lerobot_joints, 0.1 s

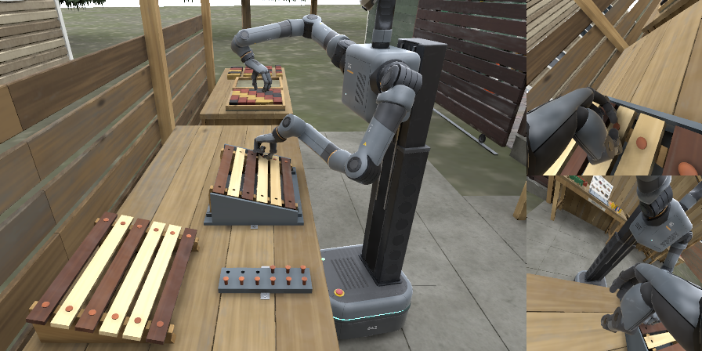R joints 101 98 -103 98 139 -104 -124, 417 -419 292, 0 1 -100, -77 64 1, 43, tips 17 17 124, 26 77 125, 6 76 125, -15 77 121. L joints 25 23 -64 110 -1 -59 35, 471 -97 74, 23 -5 -97, -70 69 -20, 2, tips 17 -32 107, 25 -56 108, 6 -44 68, -13 -41 60. Torso joints 707. Base. Camera 692 1239 702, -15 -87 -47, -99 17 -1
{"right_j1.pos": 100.6, "right_j2.pos": 98.0, "right_j3.pos": -103.1, "right_j4.pos": 97.5, "right_j5.pos": 138.7, "right_j6.pos": -104.1, "right_j7.pos": -123.8, "right_grip.pos": 45, "right_thumb_x.pos": 16.7, "right_thumb_y.pos": 17.3, "right_thumb_z.pos": 123.8, "right_index_x.pos": 26.2, "right_index_y.pos": 76.6, "right_index_z.pos": 124.6, "right_middle_x.pos": 5.6, "right_middle_y.pos": 76.4, "right_middle_z.pos": 124.5, "right_ring_x.pos": -15.2, "right_ring_y.pos": 76.5, "right_ring_z.pos": 121.2, "left_j1.pos": 24.5, "left_j2.pos": 23.4, "left_j3.pos": -64.4, "left_j4.pos": 110.3, "left_j5.pos": -0.7, "left_j6.pos": -59.1, "left_j7.pos": 35.5, "left_grip.pos": 2, "left_thumb_x.pos": 16.7, "left_thumb_y.pos": -31.8, "left_thumb_z.pos": 106.7, "left_index_x.pos": 24.8, "left_index_y.pos": -55.9, "left_index_z.pos": 108.4, "left_middle_x.pos": 5.6, "left_middle_y.pos": -43.8, "left_middle_z.pos": 68.4, "left_ring_x.pos": -13.3, "left_ring_y.pos": -41.3, "left_ring_z.pos": 60.4, "t1.pos": 707.2, "forward.pos": 0.0, "left.pos": 0.0, "turn_left.pos": 0.0}

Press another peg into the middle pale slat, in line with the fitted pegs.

{"right_j1.pos": 100.6, "right_j2.pos": 98.1, "right_j3.pos": -103.0, "right_j4.pos": 97.6, "right_j5.pos": 138.7, "right_j6.pos": -104.1, "right_j7.pos": -123.7, "right_grip.pos": 44, "right_thumb_x.pos": 16.7, "right_thumb_y.pos": 17.4, "right_thumb_z.pos": 123.8, "right_index_x.pos": 26.2, "right_index_y.pos": 76.8, "right_index_z.pos": 124.6, "right_middle_x.pos": 5.6, "right_middle_y.pos": 76.5, "right_middle_z.pos": 124.5, "right_ring_x.pos": -14.9, "right_ring_y.pos": 76.1, "right_ring_z.pos": 121.1, "left_j1.pos": 24.5, "left_j2.pos": 23.4, "left_j3.pos": -64.3, "left_j4.pos": 110.5, "left_j5.pos": -0.7, "left_j6.pos": -59.5, "left_j7.pos": 35.4, "left_grip.pos": 2, "left_thumb_x.pos": 16.7, "left_thumb_y.pos": -30.8, "left_thumb_z.pos": 106.7, "left_index_x.pos": 24.8, "left_index_y.pos": -56.9, "left_index_z.pos": 108.4, "left_middle_x.pos": 5.6, "left_middle_y.pos": -43.8, "left_middle_z.pos": 69.4, "left_ring_x.pos": -13.2, "left_ring_y.pos": -41.3, "left_ring_z.pos": 60.4, "t1.pos": 707.0, "forward.pos": 0.0, "left.pos": 0.0, "turn_left.pos": 0.0}
